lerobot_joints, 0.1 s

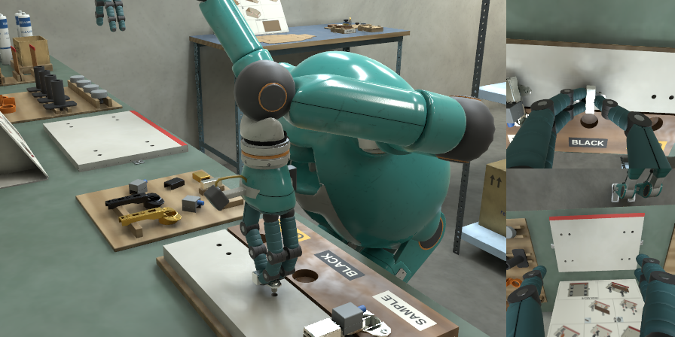R joints 28 147 13 60 -41 115 89, 422 -439 291, 0 0 -100, 0 100 0, 126, tips 0 -75 146, 12 74 147, -12 74 147. L joints 119 97 -70 83 -78 105 -75, 518 469 61, 0 0 -100, -2 -100 0, 9, tips 0 13 145, 12 -13 146, -12 -13 146. Torso joints 300. Base. Camera 867 1034 447, -47 -81 -35, -86 51 -2
{"right_j1.pos": 27.9, "right_j2.pos": 147.0, "right_j3.pos": 12.9, "right_j4.pos": 59.8, "right_j5.pos": -40.8, "right_j6.pos": 115.5, "right_j7.pos": 89.3, "right_grip.pos": 100, "right_thumb_x.pos": 0.0, "right_thumb_y.pos": -74.9, "right_thumb_z.pos": 145.6, "right_index_x.pos": 11.5, "right_index_y.pos": 73.6, "right_index_z.pos": 146.7, "right_middle_x.pos": -11.5, "right_middle_y.pos": 73.6, "right_middle_z.pos": 146.7, "left_j1.pos": 119.4, "left_j2.pos": 97.4, "left_j3.pos": -69.5, "left_j4.pos": 83.2, "left_j5.pos": -78.2, "left_j6.pos": 104.6, "left_j7.pos": -75.1, "left_grip.pos": 7, "left_thumb_x.pos": 0.0, "left_thumb_y.pos": 13.0, "left_thumb_z.pos": 145.0, "left_index_x.pos": 11.5, "left_index_y.pos": -13.2, "left_index_z.pos": 146.3, "left_middle_x.pos": -11.5, "left_middle_y.pos": -13.3, "left_middle_z.pos": 146.2, "t1.pos": 299.9, "forward.pos": 0.0, "left.pos": 0.0, "turn_left.pos": 0.0}

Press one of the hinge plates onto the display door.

{"right_j1.pos": 27.9, "right_j2.pos": 147.0, "right_j3.pos": 12.9, "right_j4.pos": 59.8, "right_j5.pos": -40.8, "right_j6.pos": 115.5, "right_j7.pos": 89.3, "right_grip.pos": 100, "right_thumb_x.pos": 0.0, "right_thumb_y.pos": -74.9, "right_thumb_z.pos": 145.6, "right_index_x.pos": 11.5, "right_index_y.pos": 73.6, "right_index_z.pos": 146.8, "right_middle_x.pos": -11.5, "right_middle_y.pos": 73.6, "right_middle_z.pos": 146.8, "left_j1.pos": 118.5, "left_j2.pos": 97.7, "left_j3.pos": -69.7, "left_j4.pos": 83.9, "left_j5.pos": -78.0, "left_j6.pos": 103.6, "left_j7.pos": -75.0, "left_grip.pos": 0, "left_thumb_x.pos": 0.0, "left_thumb_y.pos": 2.1, "left_thumb_z.pos": 140.0, "left_index_x.pos": 11.5, "left_index_y.pos": -5.0, "left_index_z.pos": 142.9, "left_middle_x.pos": -11.5, "left_middle_y.pos": -4.5, "left_middle_z.pos": 142.5, "t1.pos": 299.9, "forward.pos": -0.3, "left.pos": -0.2, "turn_left.pos": 0.0}
